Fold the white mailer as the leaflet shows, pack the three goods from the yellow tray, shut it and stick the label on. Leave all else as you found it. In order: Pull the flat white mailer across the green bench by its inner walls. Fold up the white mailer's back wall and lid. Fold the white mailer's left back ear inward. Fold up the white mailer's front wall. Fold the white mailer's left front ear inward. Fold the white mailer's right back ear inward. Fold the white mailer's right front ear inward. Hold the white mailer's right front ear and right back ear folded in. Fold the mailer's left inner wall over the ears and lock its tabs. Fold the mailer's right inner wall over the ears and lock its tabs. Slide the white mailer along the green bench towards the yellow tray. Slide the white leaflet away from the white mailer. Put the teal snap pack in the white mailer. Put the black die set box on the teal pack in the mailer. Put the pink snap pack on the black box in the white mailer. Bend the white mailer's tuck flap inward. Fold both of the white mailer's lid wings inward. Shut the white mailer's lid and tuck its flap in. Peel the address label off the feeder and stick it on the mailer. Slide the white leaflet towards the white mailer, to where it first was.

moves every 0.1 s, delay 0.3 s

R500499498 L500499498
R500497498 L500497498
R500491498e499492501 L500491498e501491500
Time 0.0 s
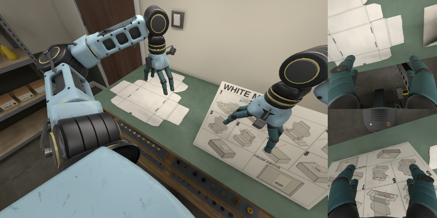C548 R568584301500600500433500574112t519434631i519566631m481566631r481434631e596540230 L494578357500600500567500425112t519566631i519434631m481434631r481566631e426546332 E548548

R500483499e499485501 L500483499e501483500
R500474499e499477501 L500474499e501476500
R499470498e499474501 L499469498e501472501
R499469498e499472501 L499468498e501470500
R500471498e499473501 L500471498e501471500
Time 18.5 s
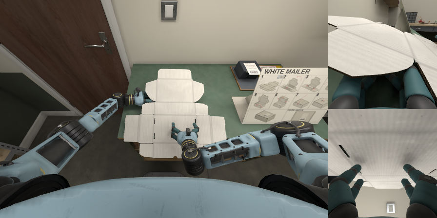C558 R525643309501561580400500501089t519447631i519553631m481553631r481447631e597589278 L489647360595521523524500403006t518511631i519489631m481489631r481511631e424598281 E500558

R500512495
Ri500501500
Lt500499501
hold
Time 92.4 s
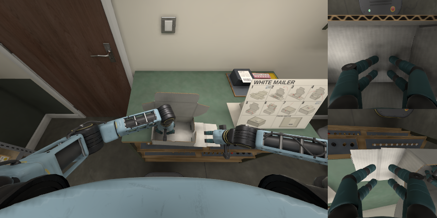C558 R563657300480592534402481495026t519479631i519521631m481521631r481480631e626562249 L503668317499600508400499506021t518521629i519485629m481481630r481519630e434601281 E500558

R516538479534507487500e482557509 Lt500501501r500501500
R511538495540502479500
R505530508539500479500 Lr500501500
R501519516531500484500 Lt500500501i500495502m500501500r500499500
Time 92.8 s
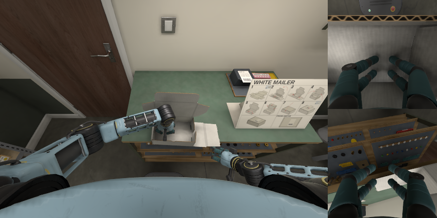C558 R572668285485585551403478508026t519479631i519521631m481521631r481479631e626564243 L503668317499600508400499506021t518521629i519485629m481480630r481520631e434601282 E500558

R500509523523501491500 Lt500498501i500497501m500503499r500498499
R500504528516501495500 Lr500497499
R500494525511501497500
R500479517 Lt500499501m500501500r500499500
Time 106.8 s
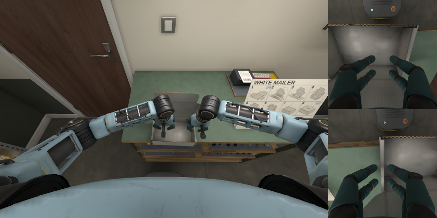C558 R542649313500600507400499504022t519481631i519519631m481519631r481481631e608579274 L499646316501599512400501504030t518523631i519477631m481477631r481523631e428598283 E500558

R499521498t500504500i500495500m500496500r500505500 L428483505515500500500
R499516498 L428483505515500500500
Rt500504500i500495500m500495500r500505500 L428483506515499500500
Rt500504500i500495500m500496500r500505500 L429484506516499500500
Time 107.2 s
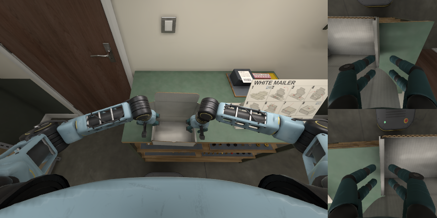C558 R542653313500600507400500504025t519479631i519521631m481521631r481480631e608580273 L479639318502596528400501504030t518523631i519477631m481477631r481523631e409593277 E500558

Rt500504500i500495500m500496500r500505500 L433484505515500501500
Rt500504500i500495500m500496500r500505500 L452488503511500501500
R503500500t500504500i500495500m500496500r500505500
R513500505500499500500t500504500i500495500m500496500r500503500 L491497500
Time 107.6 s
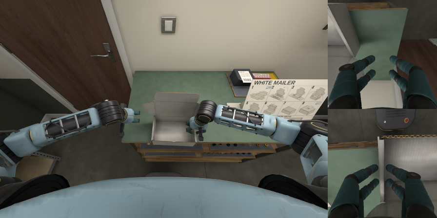C558 R542656313500600507400500504015t519484631i519515631m481516631r481485631e607582273 L459634321503591542400501504030t518523631i519477631m481477631r481523631e388582264 E500558

R526500510t500504500i500500499m500496500r500500499
R535500513t500501499i500496498m500497499r500504498
R539500514500499499500t500505498i500490496m500491496r500510496
R540500515t500509496i500483493m500485493r500516493
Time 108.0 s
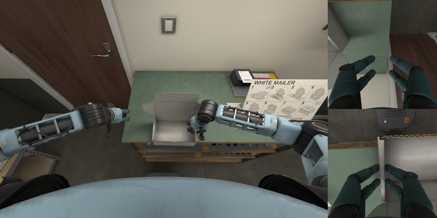C558 R544656314500600507400500504007t519488631i519511632m481513631r481489632e608582273 L447631322502586550400500504030t518523631i519477631m481477631r481523631e380573256 E500558

R539500515500499500500t500510495i500483492m500484492r500517492
R540499516500499500500m500485493r500516493
R539499515
R540499515i500485493
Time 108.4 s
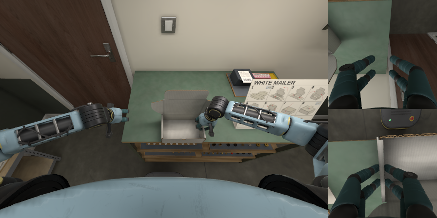C558 R556656319500600507400500503005t519489631i519510631m481511631r481490631e612578270 L446631322502586550400500504030t518523631i519477631m481477631r481523631e380573256 E500558

R539500515501499500500r500515493
R540499515
R537499514t500507497i500488495m500488495r500512495
R527499510500499499500t500502499i500496498m500496498r500504498
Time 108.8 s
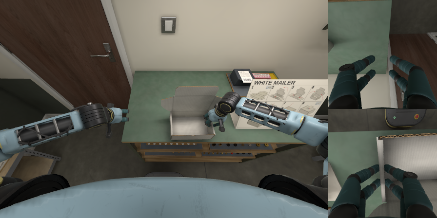C558 R569656324500600506400500502004t519489630i519510631m481511631r481491631e616574267 L446631322502586550400500504030t518523631i519477631m481477631r481523631e380573256 E500558

Rt500499500i500501500m500501500r500499500
Rt500497500i500503500m500503500r500497500
R501499499t500495500i500505500m500505500r500495500
Rt500489500i500512500m500510500r500488500
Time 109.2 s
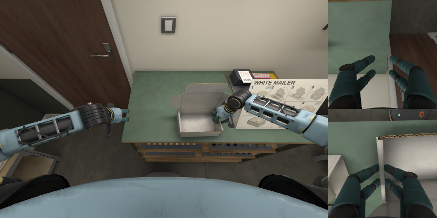C558 R580656329500600507400500501006t519488630i519510631m481512631r481490631e617572265 L446631322502586550400500504030t518523631i519477631m481477631r481523631e380573256 E500558

Rt500492501i500510500m500508500
R500500499i500507500r500493500
Rm500502500
hold
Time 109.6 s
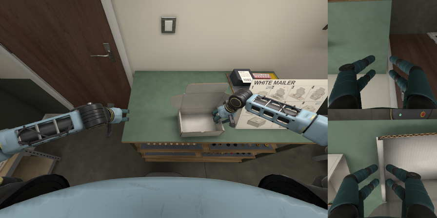C558 R580656329500600507400500500016t519483630i519515631m481517631r481485631e618572265 L446631322502586550400500504030t518523631i519477631m481477631r481523631e380573256 E500558

R500497499
R500484499
R501468498500503500500t500494500i500506500m500506500r500494500
R504456496499514501500t500492500i500508500m500508500r500492500
R508451494498527501500
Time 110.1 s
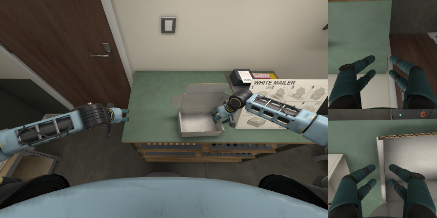C558 R580656329500600507400500500028t519478631i519522631m481522631r481478631e618572265 L446631322502586550400500504030t518523631i519477631m481477631r481523631e380573256 E500558

R513450492497540501500e510479491
R516450490496549501500e509480490
R518451489496555502500e509480488
R519451488495558502500e508481488
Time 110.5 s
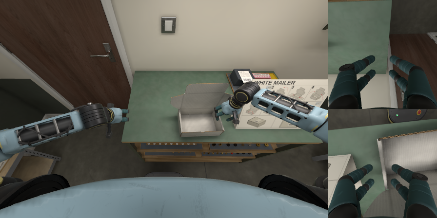C558 R581646328500600507400500508039t519472631i519527631m481527631r481473631e620567262 L446631322502586550400500504030t518523631i519477631m481477631r481523631e380573256 E500558

R519450488495558502500
R519450488495558502500
R519450488495558502500
R519450488495558501500
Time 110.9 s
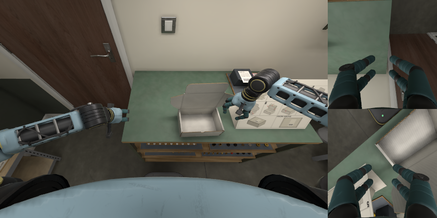C558 R587629325501600502424500565044t519470631i519530631m481530631r481470631e624560258 L446631322502586550400500504030t518523631i519477631m481477631r481523631e380573256 E500558

R519449488495558501500
R519450488495559501500
R519450488495559502500
R519450488495559502500
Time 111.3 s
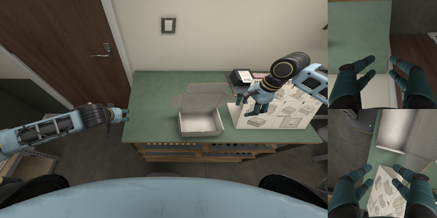C558 R593612322498600497478503598044t519470631i519530631m481530631r481470631e626555253 L446631322502586550400500504030t518523631i519477631m481477631r481523631e380573256 E500558

R519449488495558502500
R519450488495558502500
R519450488495558501500
R517453488496555501500
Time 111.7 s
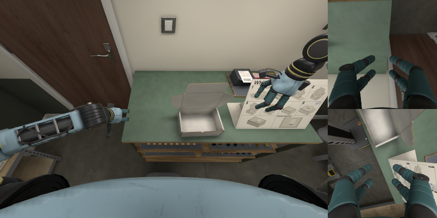C558 R599596318493600494542508590044t519470631i519530631m481530631r481470631e627551249 L446631322502586550400500504030t518523631i519477631m481477631r481523631e380573256 E500558

R512466491497539501500
R507481494498522501500
hold
hold
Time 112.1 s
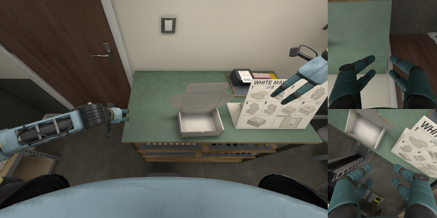C558 R605580315488599495588513546044t519470631i519530631m481530631r481470631e627548246 L446631322502586550400500504030t518523631i519477631m481477631r481523631e380573256 E500558

hold
hold
hold
hold
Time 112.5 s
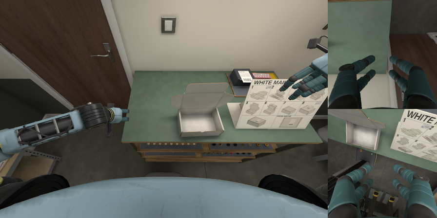C558 R607575314486599496595514528044t519470631i519530631m481530631r481470631e627547245 L446631322502586550400500504030t518523631i519477631m481477631r481523631e380573256 E500558

R499499498
L499500498
R499499498
R499499498
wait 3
B499499501
B497495505
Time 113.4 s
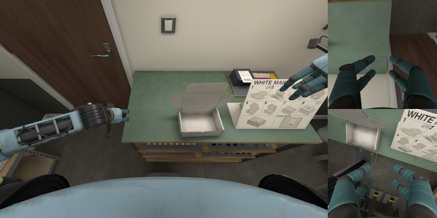C558 R607575313486599496595514528044t519470631i519530631m481530631r481470631e627547245 L446631322502586550400500504030t518523631i519477631m481477631r481523631e380573256 E500558

L500499499 B494490511
B491485517
B487480523
B484474528
B481469533
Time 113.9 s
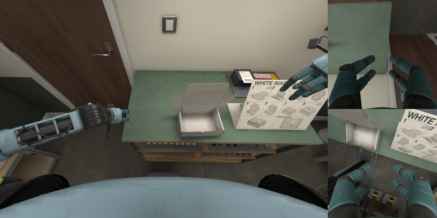C558 R607575313487599496595514528044t519470631i519530631m481530631r481470631e628547244 L447631322502586550400500504030t518523631i519477631m481477631r481523631e381573255 E500558

B479465539
B476460544
B474456548
B472452552
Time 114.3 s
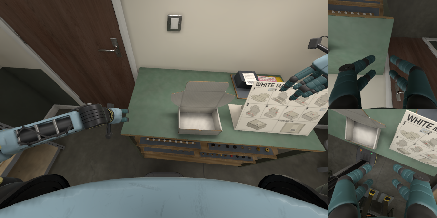C558 R607575313486599496595514528044t519470631i519530631m481530631r481470631e628547244 L446631322502586550400500504030t518523631i519477631m481477631r481523631e380573255 E500558

B470448556
B468445560
B467442563
B465440565
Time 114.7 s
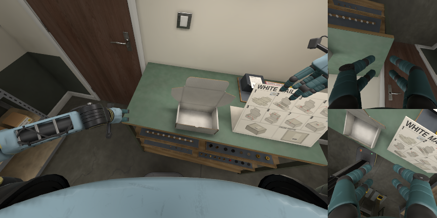C558 R607575313486599496595514528044t519470631i519530631m481530631r481470631e628547244 L446631322502586550400500504030t518523631i519477631m481477631r481523631e380573256 E500558

B464438567
B464436569
B464435570
B463434570
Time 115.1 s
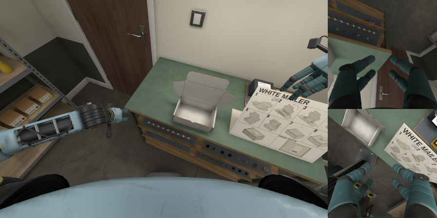C558 R607575313486599496595514528044t519470631i519530631m481530631r481470631e628547245 L446631322502586550400500504030t518523631i519477631m481477631r481523631e380573256 E500558

B463434570
B463435570
B464436570
B464437568
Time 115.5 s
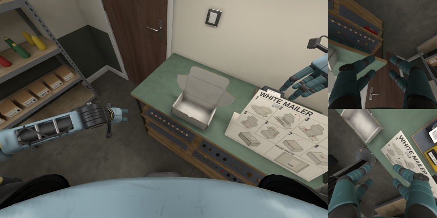C558 R607575314486599496595514528044t519470631i519530631m481530631r481470631e628547245 L446631322502586550400500504030t518523631i519477631m481477631r481523631e380573256 E500558

B465439566
B466441564
B468443561
B469446558
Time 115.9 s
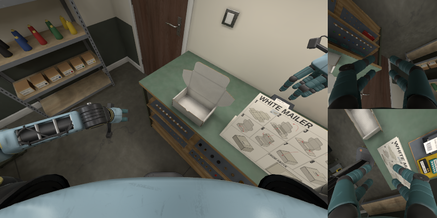C558 R607575314486599496595514528044t519470631i519530631m481530631r481470631e628547245 L446631322502586551400500504030t518523631i519477631m481477631r481523631e380573256 E500558

B471450554
B473454550
B476458546
B478463541
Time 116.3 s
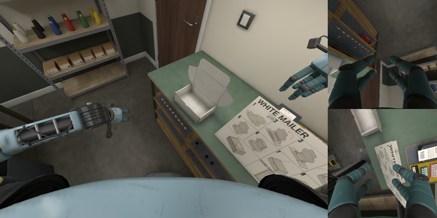C558 R607575314486599496595514528044t519470631i519530631m481530631r481470631e627547245 L446631322502586551400500504030t518523631i519477631m481477631r481523631e380573256 E500558

B480468536
B483472531
B486477526
B489482520
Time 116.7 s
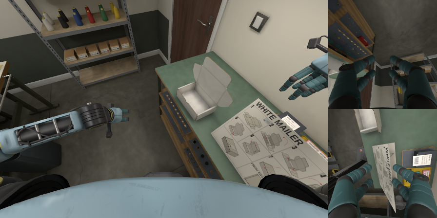C558 R607575314486599496595514528044t519470631i519530631m481530631r481470631e627547245 L446631322502586551400500504030t518523631i519477631m481477631r481523631e379573256 E500558

B492488514
B495493508
hold
hold
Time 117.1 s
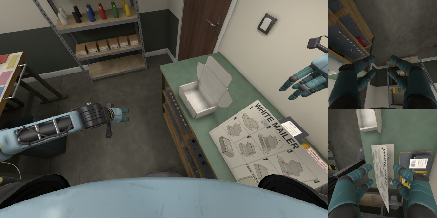C558 R607575314486599496595514528044t519470631i519530631m481530631r481470631e627547245 L446631322502586551400500504030t518523631i519477631m481477631r481523631e379573256 E500558

hold
hold
hold
hold
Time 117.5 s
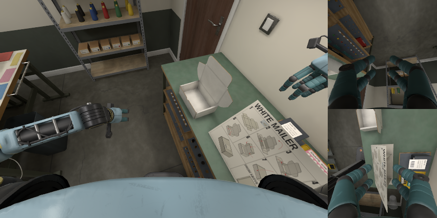C558 R607575314486599496595514528044t519470631i519530631m481530631r481470631e627547245 L446631322502586550400500504030t518523631i519477631m481477631r481523631e380573256 E500558

R500503498e500504501 L500503499e500504500
R499510499e500511501 L499510499e500511500
R499519499e500519501 L499520499e500520500
R499528499e500525500 L499528499e501526500
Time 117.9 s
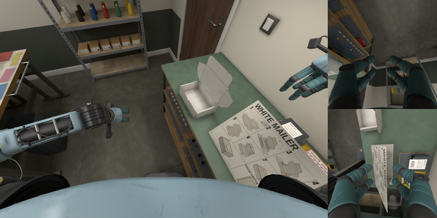C558 R607575313486599496595514528044t519470631i519530631m481530631r481470631e627547245 L446631322502586550400500504030t518523631i519477631m481477631r481523631e380573256 E500558

R499533499e500527499 L500533499e501530500
R499531499e500527499 L500531499e501529500
R500527498e500527500 L500527499e500527500
R500525499e500527501 L499526499e500527500
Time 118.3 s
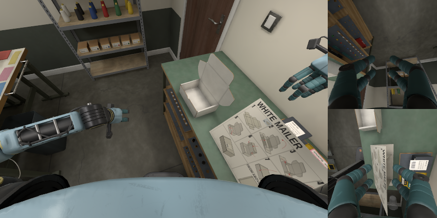C558 R607576313486599496595514528044t519470631i519530631m481530631r481470631e628547244 L446632322502586550400500504030t518523631i519477631m481477631r481523631e380573256 E500558

R499525499e500527501 L499526499e500527500
R499522499e500527502 L499523499e500525501
R499514499e500522503 L500515499e499519501
Re500514503
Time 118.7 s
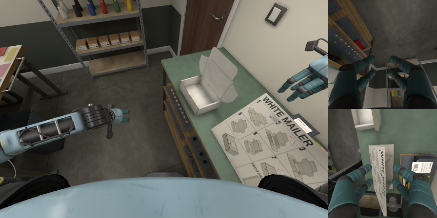C558 R607577313486599496595514528044t519470631i519530631m481530631r481470631e628547244 L446633322502586550400500504030t518523631i519477631m481477631r481523631e380573256 E500558

hold
L499500499
hold
hold
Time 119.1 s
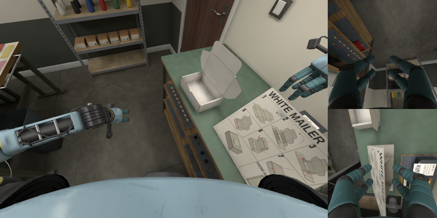C558 R607575313486599496595514528044t519470631i519530631m481530631r481470631e627547245 L446631322502586550400500504030t518523631i519477631m481477631r481523631e380573256 E500558

R497509501t500505500i500495500m500495500r500505500
R494517504500499500500
R492524505500498500500t500505500i500495500m500495500r500505500
R491526506t500505500i500495500m500495500r500505500
R491526506500498500500t500503499i500496499m500496499r500504499
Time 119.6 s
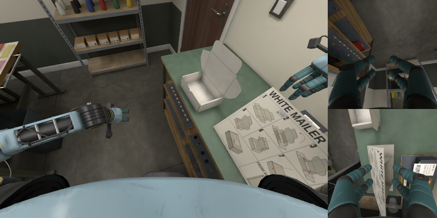C558 R607576314486599496595514528043t519471631i519530631m481529631r481471631e627547245 L446631322502586550400500504030t518523631i519477631m481477631r481523631e380573256 E500558

R492525506501498500500t500508498i500489497m500489497r500511497
R494518504t500503499i500497499m500497499r500503499
Rt500506499i500492498m500492498r500508498
Rt500497501i500503502m500504502r500496502
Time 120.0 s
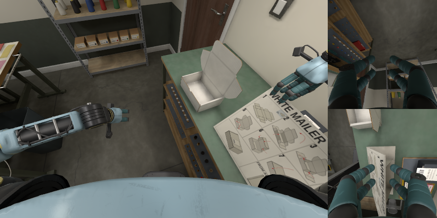C558 R604584316486599495594514530031t519477631i519524631m481523631r481477631e627548246 L446631322502586550400500504030t518523631i519477631m481477631r481523631e380573256 E500558

Rt500502501i500499502m500499502r500501502
Rt500502501i500499502m500499502r500501502
Ri500496501m500496501r500504501
Rt500504500i500495500m500495500r500505500
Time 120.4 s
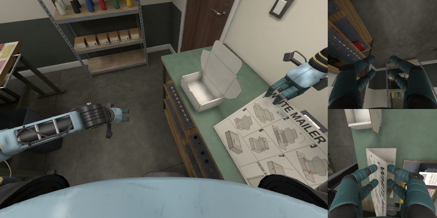C558 R603589317486599496594514531019t519482630i519517629m481517629r481483629e627549246 L446631322502586550400500504030t518523631i519477631m481477631r481523631e380573256 E500558

Rt500505500i500494500m500495500r500506500
Ri500494500m500494500r500506500
Rt500505500i500494500m500495500r500506500
Rt500505500i500494500m500495500r500506500
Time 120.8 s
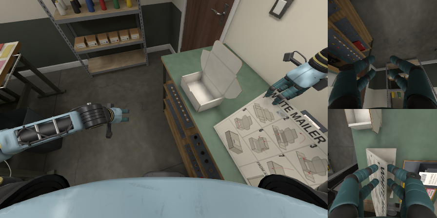C558 R603589317486599496594514531016t519484631i519516631m481516631r481484631e627549246 L446631322502586550400500504030t518523631i519477631m481477631r481523631e380573256 E500558

Rt500505500i500494500m500494500r500506500
Rt500503500m500495500r500501499
Rt500503499i500494497m500495498r500506497
Rt500507496i500487493m500488494r500514493
